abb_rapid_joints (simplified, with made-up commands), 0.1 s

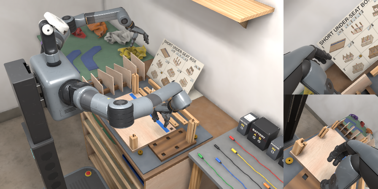R joints 82 103 -90 109 141 -74 -91, 433 -356 200, 0 0 -100, -20 98 -1, 46, tips 17 15 123, 26 78 125, 6 78 125, -13 40 67. L joints 77 71 -66 73 -95 59 -164, 694 268 289, 0 1 -100, -100 10 0, 96, tips 17 13 122, 29 -106 123, 6 -107 125, -18 -107 121. Torso joints 707. Base. Camera -204 -1165 1196, 42 66 -62, 84 -54 1
T_ROB_R: MoveAbsJ [82.4,103.3,-90.4,109.2,141.1,-73.8,-91.4], v10, fine, tool0;
T_ROB_R: g_MoveTo 46.4;
T_ROB_R: Set_thumb [17.1,15.0,123.3];
T_ROB_R: Set_index [26.4,77.8,124.6];
T_ROB_R: Set_middle [5.6,78.2,124.6];
T_ROB_R: Set_ring [-13.1,40.2,66.7];
T_ROB_L: MoveAbsJ [77.1,70.9,-66.0,73.3,-94.5,59.5,-164.3], v10, fine, tool0;
T_ROB_L: g_MoveTo 96.0;
T_ROB_L: Set_thumb [16.9,12.7,121.9];
T_ROB_L: Set_index [29.1,-106.0,123.5];
T_ROB_L: Set_middle [5.6,-107.0,124.6];
T_ROB_L: Set_ring [-18.0,-107.0,121.0];
Set_torso [707.3];
Set_base [0.0,0.0,0.0];

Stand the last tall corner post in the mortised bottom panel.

T_ROB_R: MoveAbsJ [81.8,104.9,-89.6,107.8,140.5,-65.1,-78.2], v200, fine, tool0;
T_ROB_R: Set_thumb [17.2,15.1,123.4];
T_ROB_R: Set_index [26.5,78.1,124.6];
T_ROB_R: Set_middle [5.6,78.6,124.5];
T_ROB_R: Set_ring [-13.1,40.3,66.7];
T_ROB_L: MoveAbsJ [77.1,70.9,-66.0,73.2,-94.5,59.4,-164.4], v10, fine, tool0;
T_ROB_L: Set_thumb [16.9,12.7,122.0];
T_ROB_L: Set_middle [5.6,-106.9,124.6];
